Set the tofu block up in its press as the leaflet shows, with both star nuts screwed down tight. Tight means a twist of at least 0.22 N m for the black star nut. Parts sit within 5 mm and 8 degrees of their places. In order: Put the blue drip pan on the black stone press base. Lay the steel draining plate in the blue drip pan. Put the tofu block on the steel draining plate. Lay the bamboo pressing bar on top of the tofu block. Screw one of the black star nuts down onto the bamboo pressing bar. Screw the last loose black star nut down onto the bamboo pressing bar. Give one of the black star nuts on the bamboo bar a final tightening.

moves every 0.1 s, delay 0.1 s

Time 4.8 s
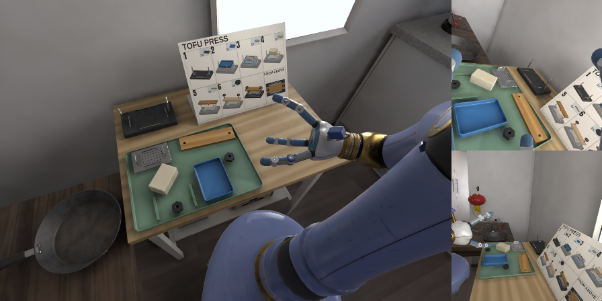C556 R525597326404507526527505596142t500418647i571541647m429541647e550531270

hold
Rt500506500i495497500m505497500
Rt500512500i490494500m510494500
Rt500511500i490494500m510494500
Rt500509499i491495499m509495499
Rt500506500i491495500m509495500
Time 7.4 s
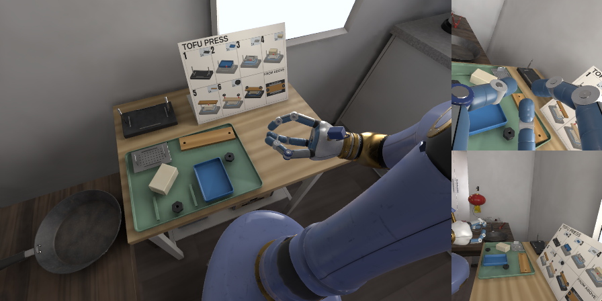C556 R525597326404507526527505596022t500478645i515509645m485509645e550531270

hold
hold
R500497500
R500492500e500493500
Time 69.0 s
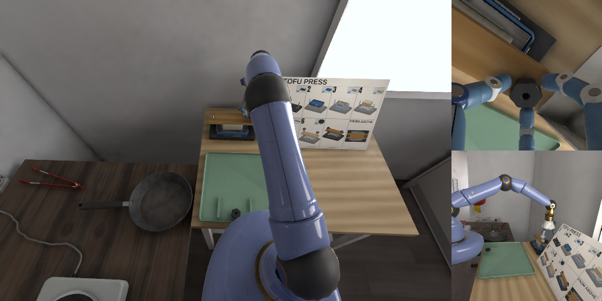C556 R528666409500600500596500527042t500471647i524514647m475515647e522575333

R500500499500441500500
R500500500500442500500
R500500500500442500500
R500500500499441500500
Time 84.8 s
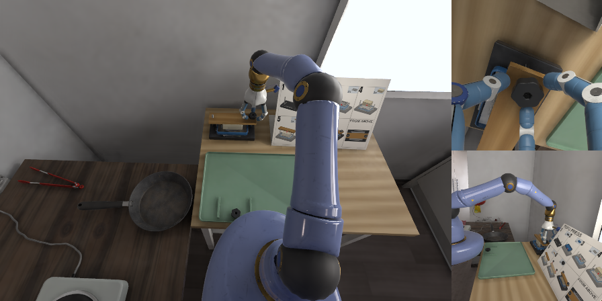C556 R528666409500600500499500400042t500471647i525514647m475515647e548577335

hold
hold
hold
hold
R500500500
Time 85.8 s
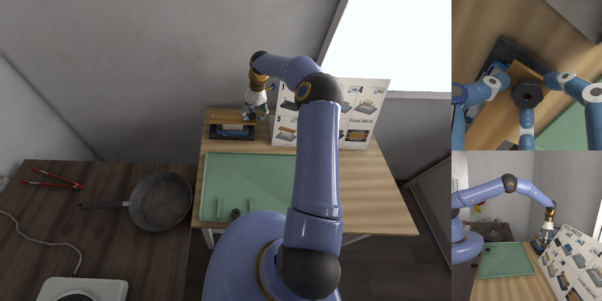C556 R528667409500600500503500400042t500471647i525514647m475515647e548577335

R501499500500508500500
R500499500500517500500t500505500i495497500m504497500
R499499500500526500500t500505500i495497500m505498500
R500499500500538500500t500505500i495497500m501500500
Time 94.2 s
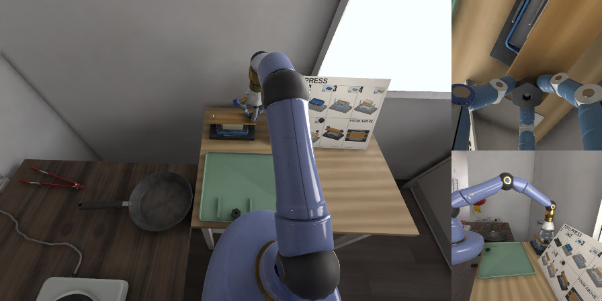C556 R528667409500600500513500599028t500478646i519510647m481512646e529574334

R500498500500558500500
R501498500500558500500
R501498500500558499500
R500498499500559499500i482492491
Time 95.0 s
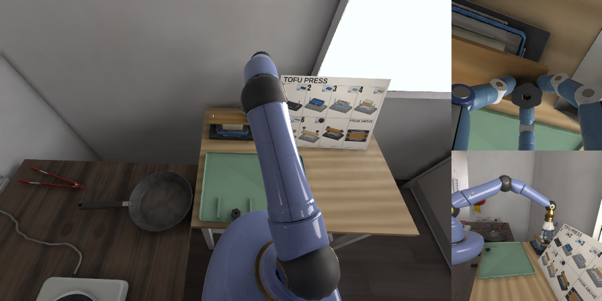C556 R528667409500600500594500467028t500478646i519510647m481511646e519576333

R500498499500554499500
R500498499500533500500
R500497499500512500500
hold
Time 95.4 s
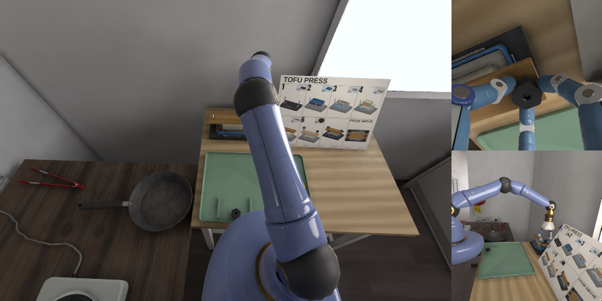C556 R528667409500600500557500418028t500478646i519510647m481511646e515578333

hold
Rt500510496i486494494m512493494
Rt500503499i495498498m504497498
Rt500499500i501500500m499500500
R500498499t500499500i501501500m499501500
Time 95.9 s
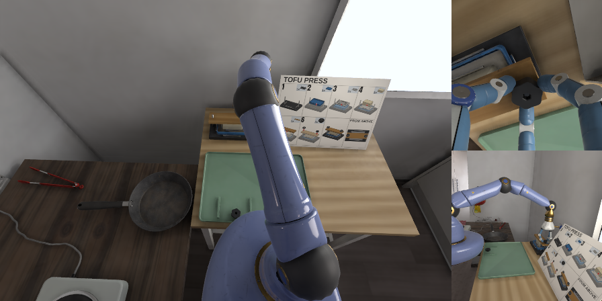C556 R528667409500600500557500418030t500477647i520511647m480511646e515578333

Rt500499500i501501500m499501500
Rt500498500i501501500m498501500
Rt500495499i505503499m495503500
Rt500491499i507505499m493504500
Rt500493500
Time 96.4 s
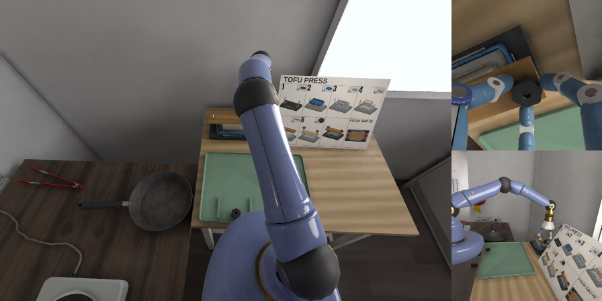C556 R528667409500600500557500418036t500474647i523512647m477513646e515578333

hold
R500498499
R499489495501499500500
R498480488502497501500
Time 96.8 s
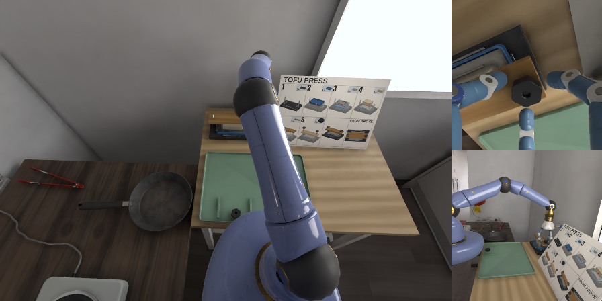C556 R528667409500600500557500418050t500467647i529516646m472516646e515578333

R495483471505494501500
R491491455508491501500
R488497445509489500500
R488501442508488500500
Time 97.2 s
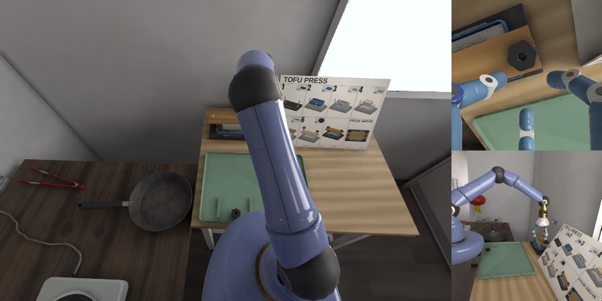C556 R525660397498600508564507423050t500467647i529516646m472516646e511561321

R488504441507488499500
R488505440505488499500
R488507440502488498500
R488509441499488497500
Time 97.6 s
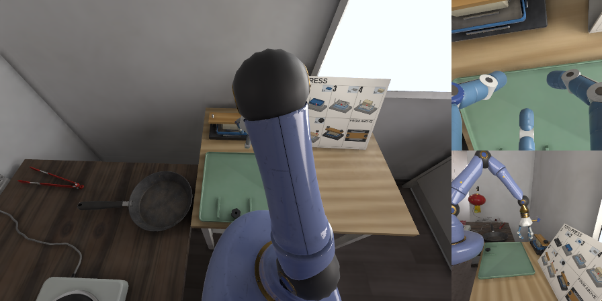C556 R520662372496598520577515438050t500467647i529516646m472516647e514544301

R488511442496488497500
R488513443493487496500
R487515444490487496500
R487516445487488496500
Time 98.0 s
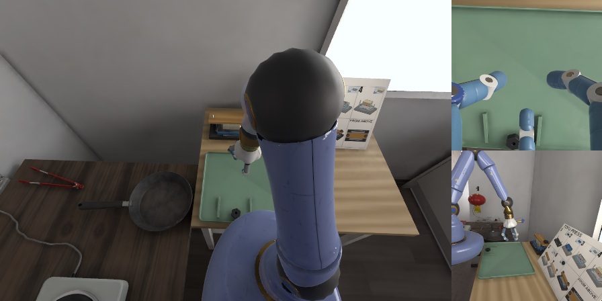C556 R515666346498599516588510453050t500467647i529516646m472516647e515538290

R488516447486489496500
R489516450486489497500
R490516456486490498500
R491516462488492498500
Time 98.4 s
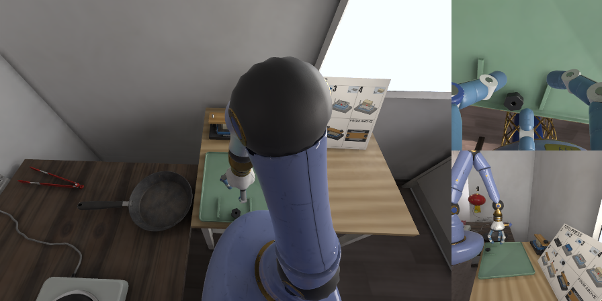C556 R510674322502600498595498469050t500467647i529516646m472516646e511538287

R494515474492494499500
R497514485495497500500
R499508495
R500502500499500500500
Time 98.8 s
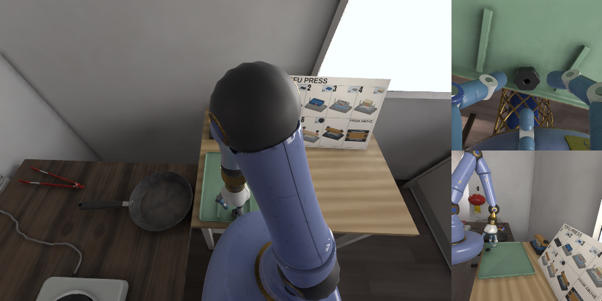C556 R507680309505599486597492479050t500467647i529516646m472516646e506542291

R500500500
hold
R500501500
R501507500
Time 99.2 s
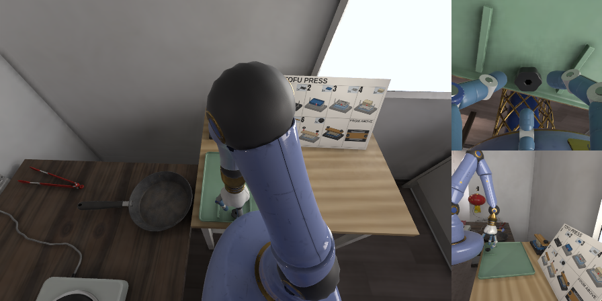C556 R507681309505599485597492479050t500467647i529516646m472516646e505542292

R501512500
R500508500
hold
hold
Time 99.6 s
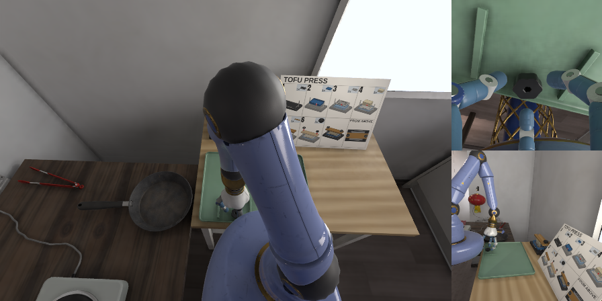C556 R507684309505599485597492479050t500467647i529516646m472516646e504545295

R500500500
R500501500t500503500i498499500m502499500
R501506500t500505500i496498500m504498500
R501511499500499500500t500505500
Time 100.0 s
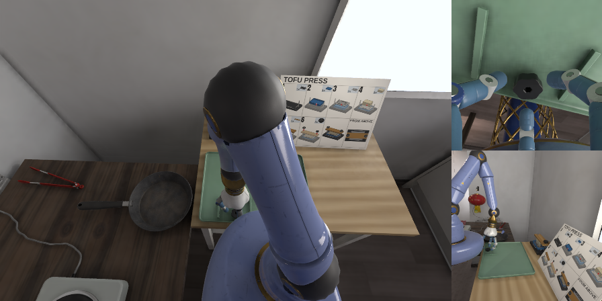C556 R507685309505599485597492479049t500468647i529516646m472516646e504545295

R501508500t500505500i496498500m504498500
R500502500t500505500i496498500m504498500
Rt500505500i496498500m504498500
Rt500505500i496498500m504498500
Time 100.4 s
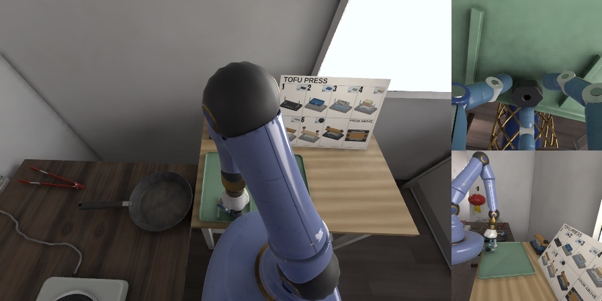C556 R507688309505599485598492480038t500474647i524514646m476514647e503547299

Rt500505500i496498500m504497500
Rt500501500i496498500m500499500
Rt500505498i494496497m507496497
Rt500511495i487492493m514492493
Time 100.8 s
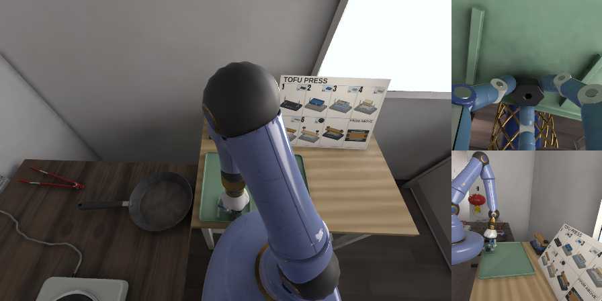C556 R507688309505599485598492480031t500478647i521512647m478512647e503547299

Rt500516492i482489489m520489489
Rt500515493i482490491m519490490
hold
hold
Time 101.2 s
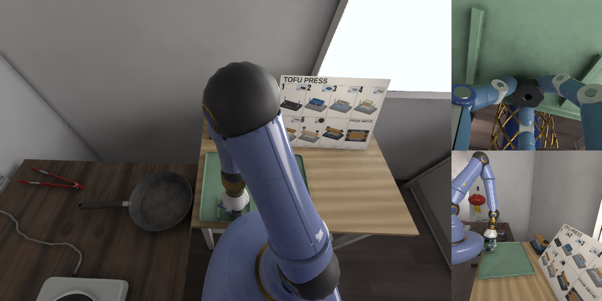C556 R507688309505599485598492480028t500480646i520511646m480512646e503547299

R499490507501493502500
R496480517503484504500
R493478529505473505500
R490479541508462506500
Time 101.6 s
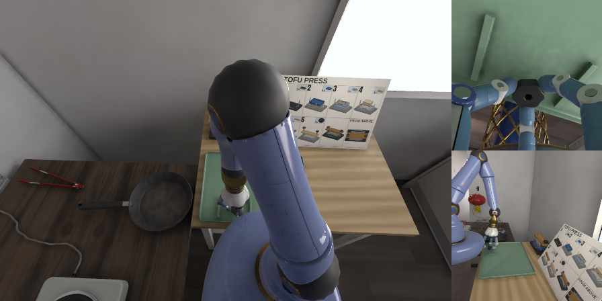C556 R506682314503599489600497497028t500480646i520511646m480512646e507543294

R489481547509457506500
R489482549510454505500
R489483548511454503500
R489484548511455501500
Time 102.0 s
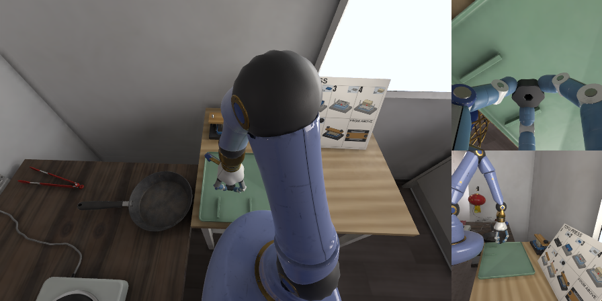C556 R502675332499600501585501552028t500480646i520511646m480512646e513541295

R489485549511455500500i481492491
R489486550510455498500
R488487550509454496500
R487488551508454495500
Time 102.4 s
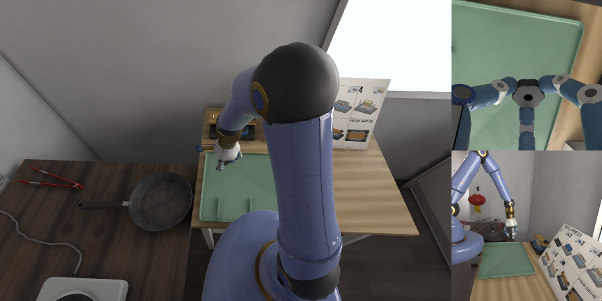C556 R496668354493599514532489594028t500480646i520511646m480512646e519542300

R488489552507454493500
R488490553506454492500
R487492553504453492500
R488493553502454492500
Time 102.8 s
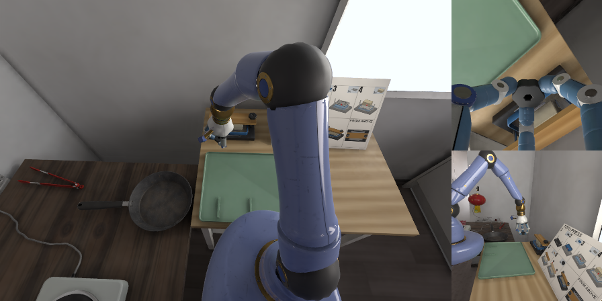C556 R491663378492598518462480590028t500480646i520512646m480511646e522548311

R488494552502455492500
R488495550502457493500
R489497545502461494500
R490499539502466495500
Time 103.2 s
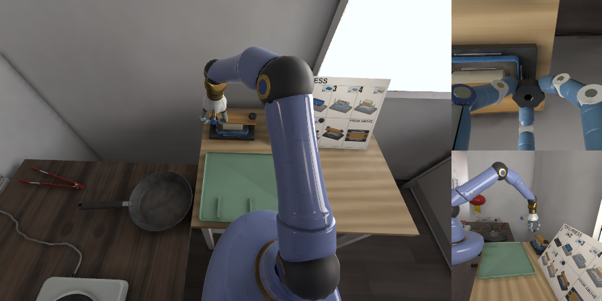C556 R486660400493599515412487545028t500480646i520512646m480511646e525563326

R493504527501477497500
R496508515501487498500
R498506506501494499500
R499502501501498500500
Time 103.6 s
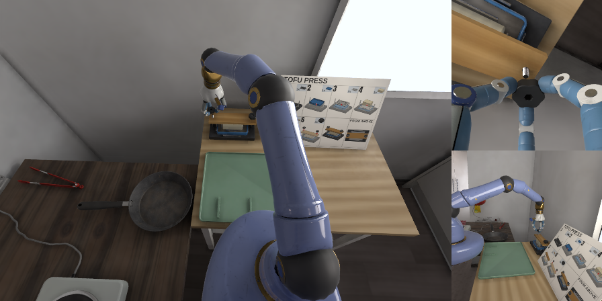C556 R483662413493599512401492509028t500480646i520512646m480511646e522578335

hold
hold
R500499500501494499500
R500499500501488498500
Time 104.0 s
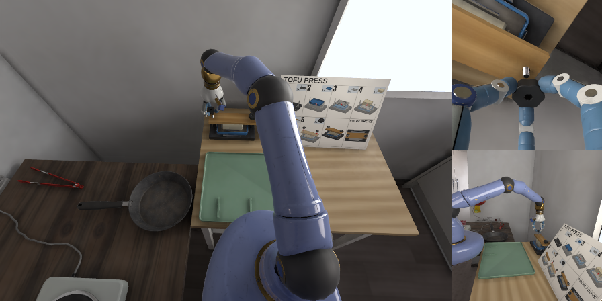C556 R483662413493599513401492507028t500480646i520512646m480511646e522578335

R500499499500484498500
R500500499499481497500t500513494i482490491m519491491
R501500499499479497500
R500500500500478497500
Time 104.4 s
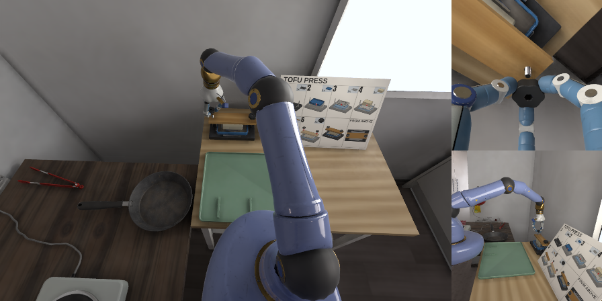C556 R483662413494599511401496484028t500480646i520512646m480511646e523579336

R500499499500479497500
R500499499499479497500
R501499499499479497500
R501500499499479497500
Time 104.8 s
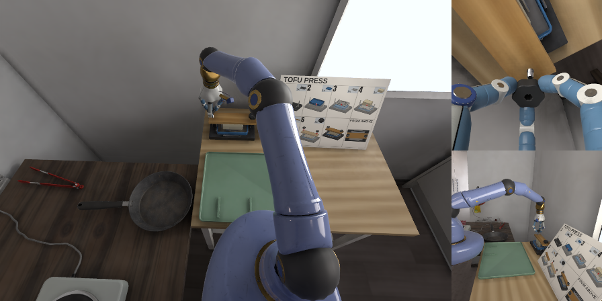C556 R483662413495599509412500453028t500480646i520511646m480512646e523582337

R500500499499479498500
R500500499499479498500
R501499499499479498500
R500499499499479498500
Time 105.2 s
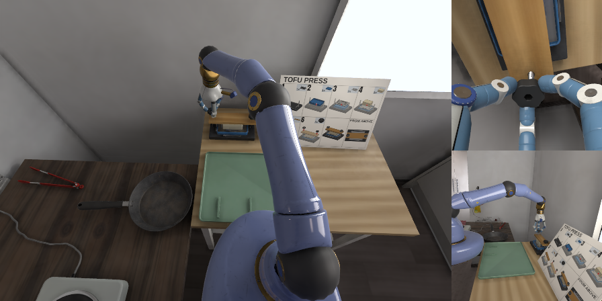C556 R483662412497600506435502424028t500480646i520511646m480512646e523585338

R500499500499478498500i481492490
R500500499499479498500
R500500499499479498500
R501499499499479499500
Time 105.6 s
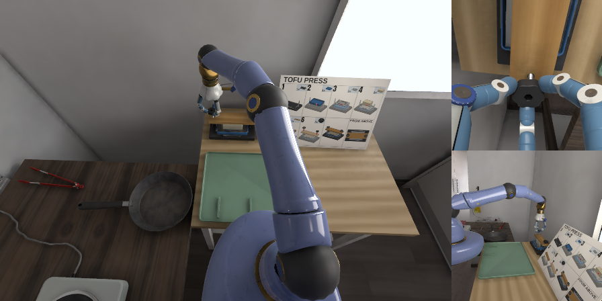C556 R483662412498600503463502407028t500480646i520512646m480512646e522587339

R500499499499480499500
R500499500499482499500
R500500499499485499500
R501500500499490499500
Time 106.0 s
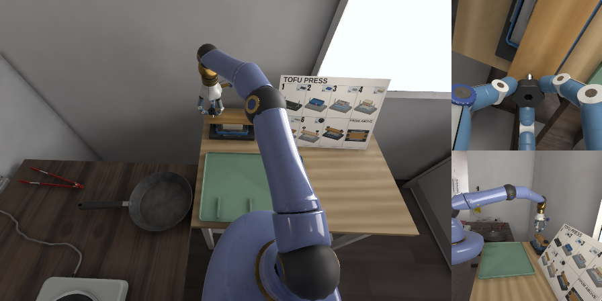C556 R483661411499600501489501401028t500480646i520512646m480512646e522589339

R501500500499495500500
hold
R500499500
hold
